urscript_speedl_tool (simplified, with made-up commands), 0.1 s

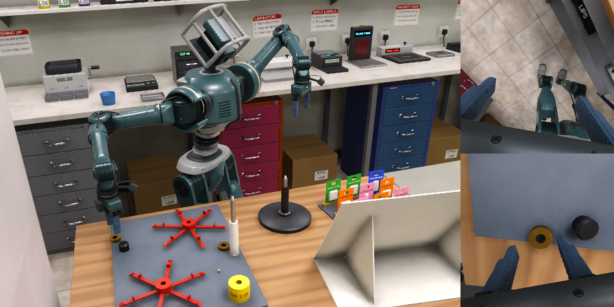R -427 845 1261, -1 100 1, 58 1 -81, 54. L 295 662 1869, 0 100 0, -53 0 -85, 110. Base. Camera 907, -1 42 91, 100 3 0

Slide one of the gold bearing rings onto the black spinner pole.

right: speedl(in_tool([-0.012, 0.007, 0.059, 0.00, 0.00, 0.00]), a=5)
right: rq_move(131)
left: speedl(in_tool([0.000, 0.000, 0.000, 0.00, 0.00, 0.00]), a=5)
left: rq_move(0)
set_base([0.000, 0.000, 0.00])
